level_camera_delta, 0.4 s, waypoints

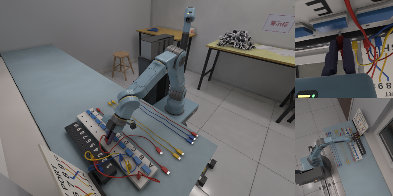R -158 500 352, -44 78 -45, 72 0 -69, 11. Base. Camera 555, 1 60 80, 100 -2 0

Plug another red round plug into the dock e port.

R500516501500500500489 B500500500
